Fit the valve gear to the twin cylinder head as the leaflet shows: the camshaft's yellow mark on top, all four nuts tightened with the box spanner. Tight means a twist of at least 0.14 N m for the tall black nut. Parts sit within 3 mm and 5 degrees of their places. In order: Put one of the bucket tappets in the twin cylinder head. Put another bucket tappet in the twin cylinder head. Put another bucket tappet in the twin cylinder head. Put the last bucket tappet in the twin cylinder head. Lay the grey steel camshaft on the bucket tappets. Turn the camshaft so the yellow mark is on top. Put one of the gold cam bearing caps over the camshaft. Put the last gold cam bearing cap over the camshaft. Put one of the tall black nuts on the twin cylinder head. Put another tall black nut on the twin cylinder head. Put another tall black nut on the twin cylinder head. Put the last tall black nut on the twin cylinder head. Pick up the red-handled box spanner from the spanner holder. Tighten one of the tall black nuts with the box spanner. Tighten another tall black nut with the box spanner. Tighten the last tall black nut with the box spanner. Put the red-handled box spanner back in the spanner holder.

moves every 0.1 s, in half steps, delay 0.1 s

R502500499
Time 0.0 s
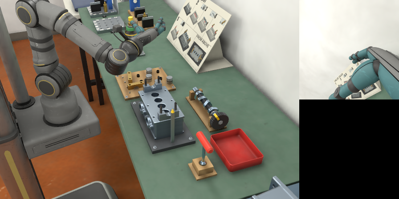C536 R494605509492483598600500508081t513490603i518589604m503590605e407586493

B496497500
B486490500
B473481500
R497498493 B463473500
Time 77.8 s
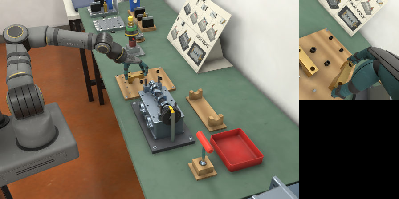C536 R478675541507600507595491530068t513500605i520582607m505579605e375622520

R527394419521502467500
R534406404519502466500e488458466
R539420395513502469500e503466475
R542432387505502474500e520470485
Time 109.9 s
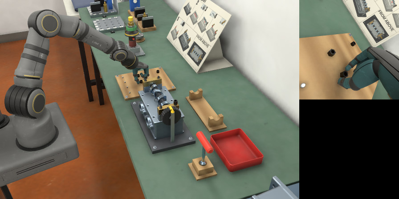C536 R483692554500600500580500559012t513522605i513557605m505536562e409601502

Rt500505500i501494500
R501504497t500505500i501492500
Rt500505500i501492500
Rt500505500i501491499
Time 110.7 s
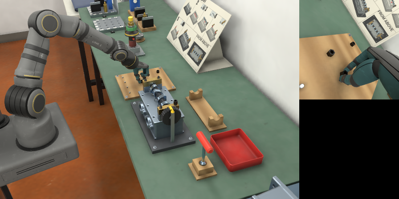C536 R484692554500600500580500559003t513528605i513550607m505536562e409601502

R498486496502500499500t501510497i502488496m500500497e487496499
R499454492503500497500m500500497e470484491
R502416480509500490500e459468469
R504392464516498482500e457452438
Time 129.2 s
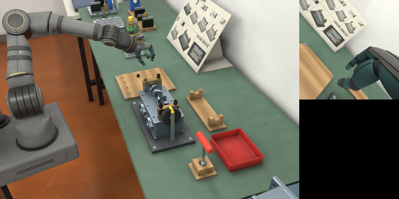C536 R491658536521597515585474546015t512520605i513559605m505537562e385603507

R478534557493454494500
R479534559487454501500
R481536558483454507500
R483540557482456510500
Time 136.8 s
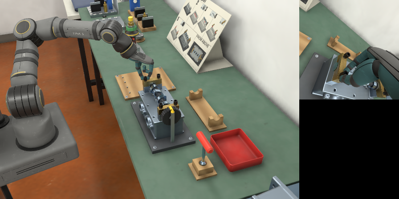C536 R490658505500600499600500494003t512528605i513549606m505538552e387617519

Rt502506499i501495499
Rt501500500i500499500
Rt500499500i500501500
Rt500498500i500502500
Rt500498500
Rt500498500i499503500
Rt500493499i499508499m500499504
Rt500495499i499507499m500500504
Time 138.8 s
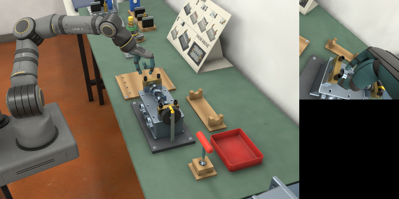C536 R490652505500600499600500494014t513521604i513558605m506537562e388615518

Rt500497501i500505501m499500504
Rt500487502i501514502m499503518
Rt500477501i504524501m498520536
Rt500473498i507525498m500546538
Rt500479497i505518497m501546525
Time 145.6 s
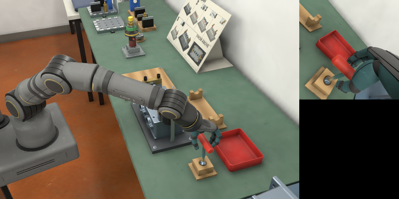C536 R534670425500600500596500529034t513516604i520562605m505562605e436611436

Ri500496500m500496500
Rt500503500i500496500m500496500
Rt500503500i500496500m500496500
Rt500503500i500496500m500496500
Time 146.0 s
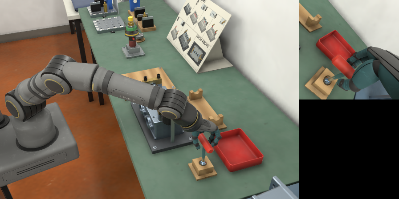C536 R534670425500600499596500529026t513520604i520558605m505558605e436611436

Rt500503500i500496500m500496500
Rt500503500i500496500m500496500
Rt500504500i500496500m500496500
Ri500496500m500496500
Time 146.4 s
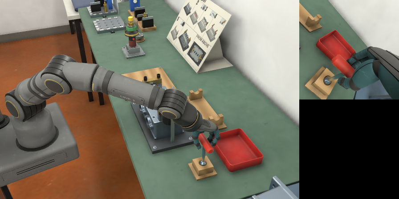C536 R534670425500600499596500529019t513522604i520554605m505554605e436611436

Rt500504500i500496500m500496500
Rt500504500i500496500m500495500
Rt500504500i500496500m500495500
Rt500504500i500495500m500495500
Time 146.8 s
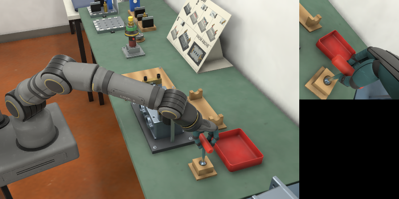C536 R534670425500600499596500529010t513526604i520549605m505549605e436611436

Rt500499500i500501500m500495500
Rt500504499i499498499m500499499
Rt501508497i499497498m500499498
Rt500507498i499497499m500500499
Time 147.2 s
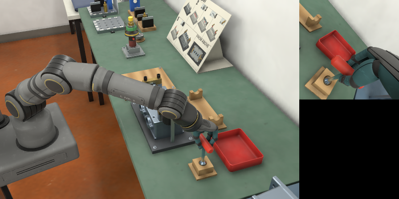C536 R534670425500600499596500529007t513527605i520548605m505544606e436611436

Rm500498499
Rt500504499i499497499
hold
hold
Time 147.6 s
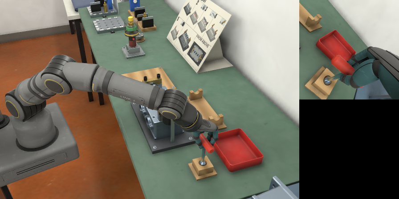C536 R534670425500600500596500529005t513529604i520548605m506545605e436611436

R500478500
R499454503
R498428510502498499500
R491410521
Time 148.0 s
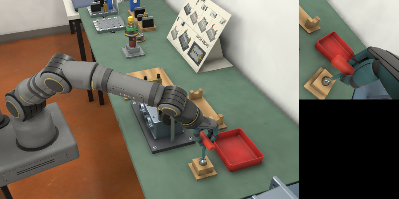C536 R534666425500600499596500529005t513529604i520547605m506545605e436611437

R482400544500494500500t501505499
R471394566500490500500t501506499m499497499
R462396585500486500500i500496499
R457400596500486500500
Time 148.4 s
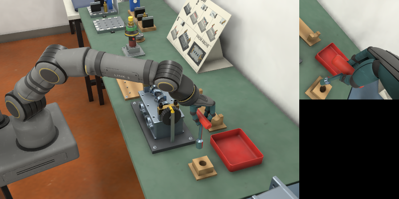C536 R532652431501600500595500532005t513529604i520547605m505545605e432605440

R455406601500484500500
R453412606500484500500t501506498i499496499
R451422611500484500500
R451434611500486500500
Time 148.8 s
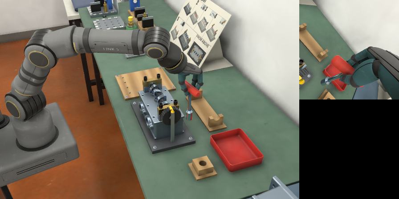C536 R524636447501600500592499540004t513529604i521547605m505545605e425597447

R458466597500490500500
R468498574
R482514544501496502500
hold
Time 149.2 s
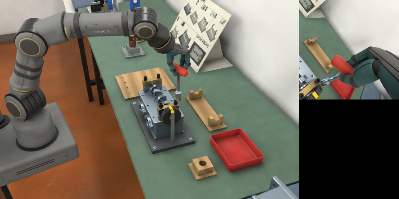C536 R517629464501600499589499546004t513529604i520547605m505545605e417592454

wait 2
R500500500
hold
R498500501500502500500
R496502502500504500500
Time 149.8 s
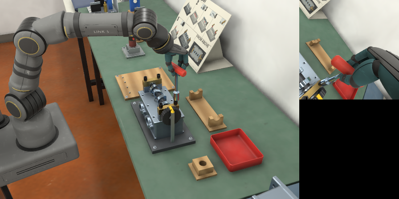C536 R516630466501600500588499547004t513529604i520547605m505545605e416591455

R494504502500506500500
hold
hold
hold
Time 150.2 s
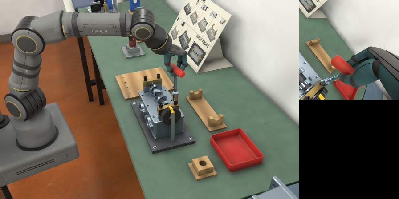C536 R515631466501600500590499544004t513529604i520547605m505545605e415591456

hold
R503502501
R503504501
R503508501
R502508499500496500500
R500506500500476500500
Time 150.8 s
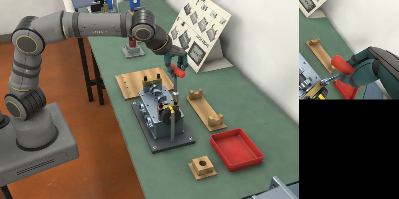C536 R515632466501600500590499544004t513529604i520547605m505545605e415591456

R500504500500462500500
R502502499500484500500
R502502499500520500500
R501502502500552500500
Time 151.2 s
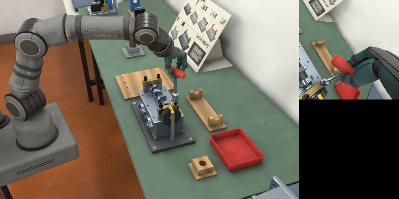C536 R515632466501600500583499555004t513529604i520547605m505544605e417592454

R500500500500560500500
R500500500499526498500
R500502500499486498500
R501506497500470500500
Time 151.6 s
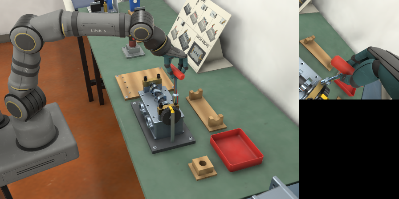C536 R515633467501600500595500532004t513530604i520547605m505544605e413590457

R502510499
hold
hold
hold
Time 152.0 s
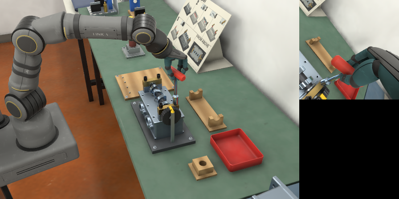C536 R515634466501600500590499544004t513530604i520547605m505544605e415591456

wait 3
R502502499
hold
hold
R500502500t501503499i499498499m500499499
Rt500499500i500501500m500501500
hold
Rt500498500i500502500m500502500
Rt500498500i500502500m500503500
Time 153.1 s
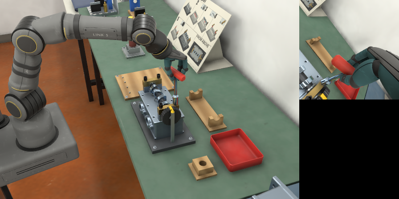C536 R515635466501600500590499544006t513529604i520548605m505545605e415591456

Rt500497500i500503500m500504500
Rt500491500i500510500m500512500
Rt500486500i500514500m500516500
Rt500483500i500517500m500518500
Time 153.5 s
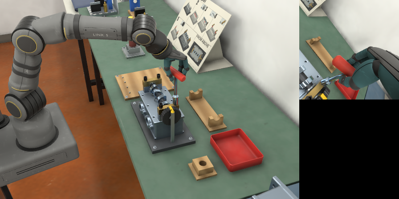C536 R515635466501600500590499544018t513523604i520554605m505553605e415591456

Rt500489500m500513500
Rt500495500
Rm501503500
hold
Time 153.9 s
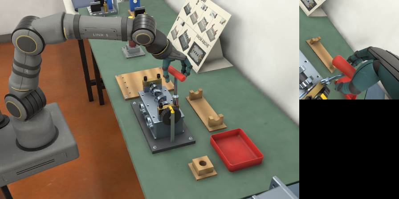C536 R515635466501600500590499544046t512510604i520568605m505568605e415591456

hold
R499494498503498492500
R497488497511494480500
R493480494519492468500
R491476493523490462500
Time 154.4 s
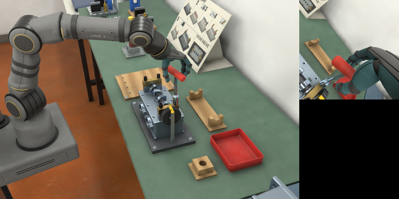C536 R515634466507600503589492546046t512510604i520568605m506569605e413590456

R491474493523490460500
R492476492522490459500
R492480508518492464500
R489488537512496478500
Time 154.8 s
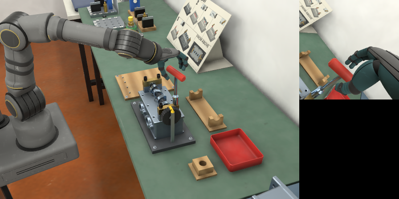C536 R514629466529594517581467548046t512510604i520568605m506569605e405588457

R501494560
R525498572
R555500555
R576500527
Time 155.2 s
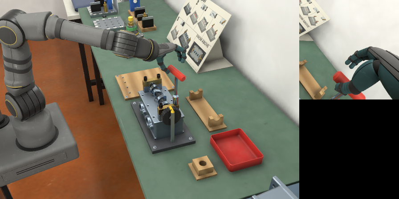C536 R515628475535591521578459548046t512510604i520568605m506569605e403587460

R579500491
R568502455
R541502431e539522458
R508502419
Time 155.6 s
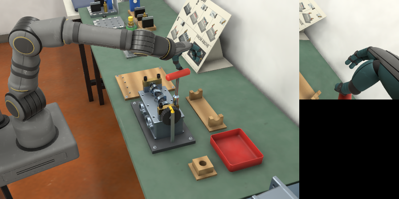C536 R527628473534592521578460548046t513510604i520568605m506569605e414590454

R471500425
R439500447
R423500482t500499501
R421500518
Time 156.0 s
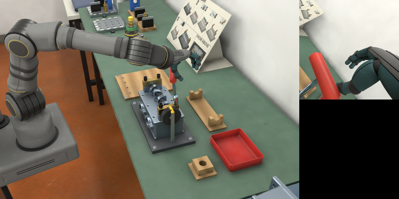C536 R524629462535591521578459547045t513511604i520568605m506569605e412591451

R440500549
R467500572
R502502579
R536502572
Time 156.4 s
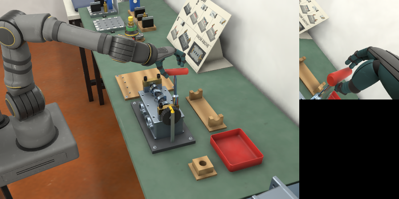C536 R513628468535591521578459547046t512510605i520568605m506569605e402587459

R563500547t501500499
R580498515t501501499
R578500479
R562502446
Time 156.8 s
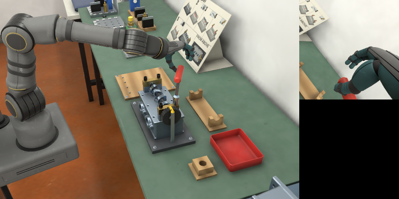C536 R523629477534592521578460548047t513509604i520568605m506569605e408589456

R530502427t499501500
R495500420t499501500
R461500432
R432500457t499500500
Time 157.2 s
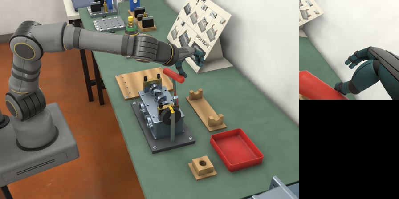C536 R528629467534591521578460548045t513511604i520568605m506569605e415592450

R423500491
R425500529t499499500
R448502556
R478502576
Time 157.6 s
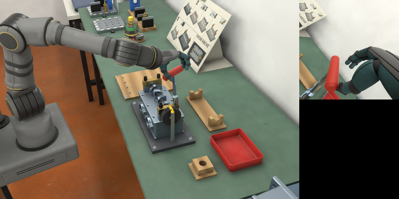C536 R515629464535591521578459547045t512511604i520568605m506569605e405588455

R512502577
R547500567t501499500
R570500538
R582498505
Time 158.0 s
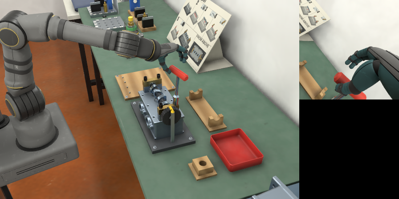C536 R517629476535591521578460548047t512509604i520568605m506569605e404587459

R573500468t501501500
R552500437e548526450
R518502423
R482502421
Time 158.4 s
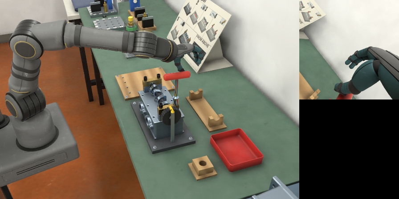C536 R528629473534592521578460548047t513509604i520568605m506569605e415591451

R451500440
R428500467
R422500504t500500501
R431502537t500500501
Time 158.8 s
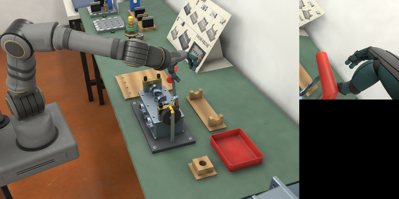C536 R520629462535591521578459547046t513511604i520568605m506569605e410590449

R458502565
R490502580
R518500575
R539500557t500500499
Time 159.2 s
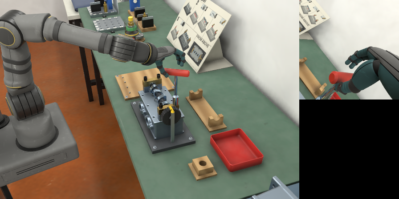C536 R514629472535591521578459548046t513510605i520568605m506569605e402587459

R546500533
R546500516
R533500506
R520500500
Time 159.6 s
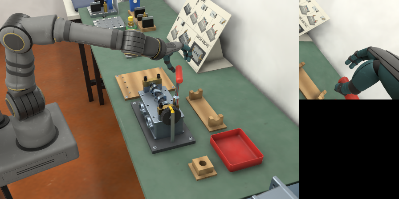C536 R520629478534591521578460548047t513509604i520568605m506569605e407588455

hold
hold
Rt500501500
hold
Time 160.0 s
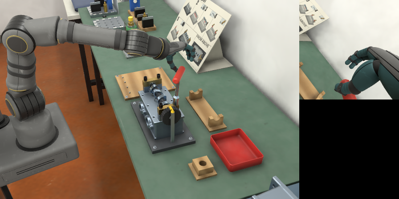C536 R522629478535591521578459548047t513510604i520568605m506569605e409589454

R506498498
R524498486
R545500468
R546500444
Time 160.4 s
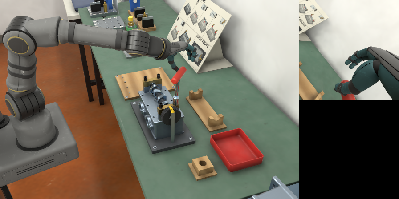C536 R524629476535591521578459548047t513510604i520568605m506569605e410589453

R528502428t500501500
R492502423
R461500432
R436500460
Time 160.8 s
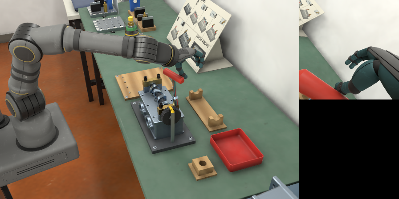C536 R527630465535591521578459548045t513511604i520568605m506569605e415592447

R423500491t499500500
R429502527
R445502555
R476502573t500499501
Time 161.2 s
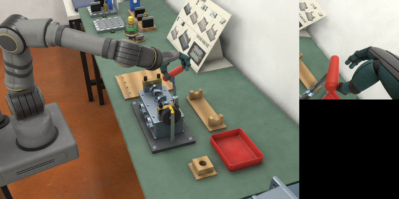C536 R515629464535591521578459547045t512511604i520568605m506569605e405588453

R504502578
R531500565
R546500544t501500500
R547498524
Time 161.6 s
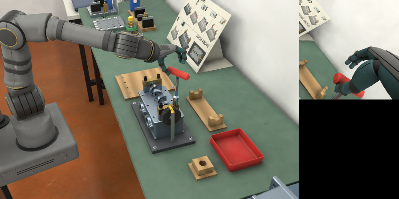C536 R515630475535591521578459548048t511508605i520568605m506569605e403587459

R541500511t502505500
R528500506t502509500
Rt501513500
Rt500516500
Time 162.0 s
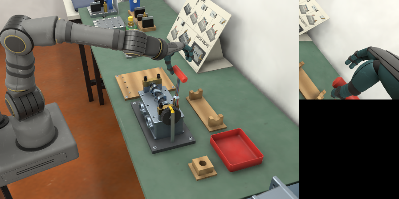C536 R521629477534592521578460548058t514499604i520568605m506569605e408589454

Rt500519499
Rt500521499
Rt500522499
Rt499523498
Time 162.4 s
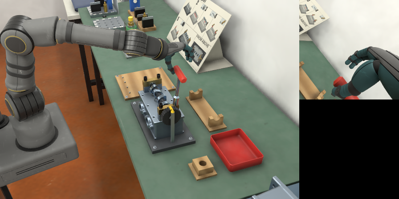C536 R521630477534592521578460548055t514501604i520568605m506569605e409589453

Rt499524498
R498498501t499507500i500496500m500496500
R481498495500502500500t500512500i499496500
R471502488498506505500t501523499i499490499m499492499
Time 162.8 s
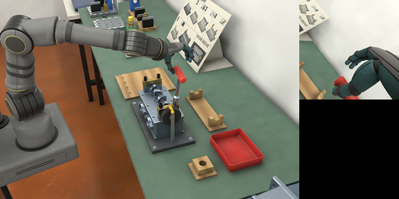C536 R521630477534592521578460548052t513503604i520567605m506567605e409589454

R471506482495516515500t502535494i499486497m499488496
R480510478494524522500t502532492i499487497m499488496
R493510477491528525500t499497501i501505501m500504502
R501512476492530527500t497487502i501510502
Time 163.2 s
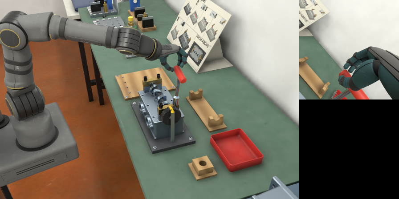C536 R516631475529594516585467541015t515527602i519556603m505555601e404587458

R505516474490530528500t496483503i501509502
R503514475490532528500t498491501i500504501
R502512478489532526500t500499500i500501500
R503512477489532526500i500499500
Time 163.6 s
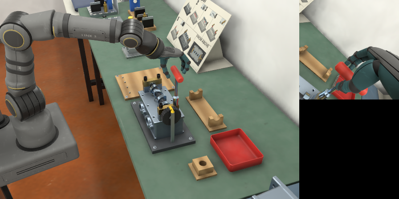C536 R516633470515599507595484527040t512512605i520565606m505564606e406588458

R503512477491530525500
R505510481492526523500
R504506488
hold
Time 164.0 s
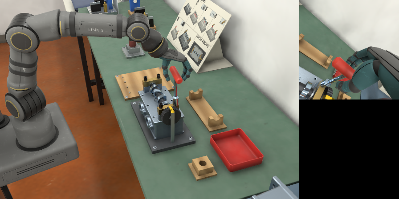C536 R516635467502600501599498511038t513514605i520564606m505564606e410589457

hold
hold
Rt500503500i500496500m500497500
Rt500505500i500494500m500495500
Rt500505500i500494500m500494500
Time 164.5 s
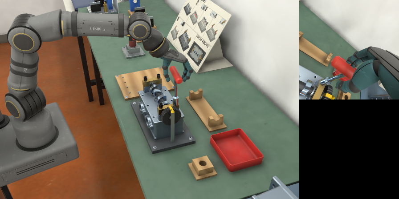C536 R516636466500600500600500510037t513514605i520564606m505564606e412589457

Rt500505500i500494500m500494500
Rt500505500i500494500m500494500
Rt500505500i500493500m500494500
Rt500505500i500493500m500494500
